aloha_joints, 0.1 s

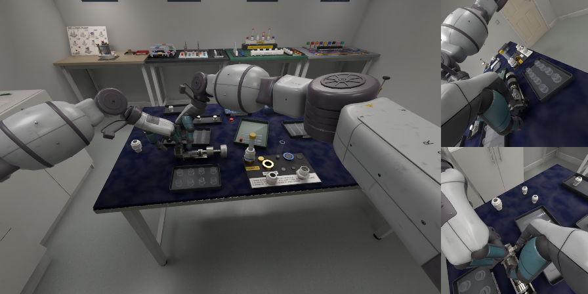R joints 124 9 -102 55 122 -72 8, 805 132 55, -67 0 -75, 57 65 -50, 22, tips 21 30 153, 22 91 155, 9 54 93. L joints 97 52 -62 96 103 -61 -57, 777 184 64, 20 -11 -97, -6 99 -12, 16, tips 21 -31 154, 23 -81 154, 8 -54 93. Torso joints 306. Base. Head -1 40. Camera 250 -3 506, 77 -2 -64, -2 -100 0
[1.701, 0.911, -1.077, 1.668, 1.790, -1.071, -0.994, 0.13, 0.021, -0.031, 0.154, 0.023, -0.081, 0.154, 0.008, -0.054, 0.093, 2.168, 0.150, -1.777, 0.960, 2.131, -1.261, 0.137, 0.19, 0.021, 0.030, 0.153, 0.022, 0.091, 0.155, 0.009, 0.054, 0.093, 0.306, 0.000, 0.000, 0.000, -0.023, 0.703]

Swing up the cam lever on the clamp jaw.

[1.697, 0.891, -1.103, 1.637, 1.761, -1.083, -0.998, 0.17, 0.021, -0.031, 0.154, 0.021, -0.090, 0.157, 0.008, -0.054, 0.093, 2.173, 0.149, -1.769, 0.956, 2.134, -1.273, 0.138, 0.17, 0.022, 0.030, 0.153, 0.023, 0.085, 0.154, 0.009, 0.055, 0.093, 0.306, 0.000, 0.000, 0.000, -0.026, 0.704]
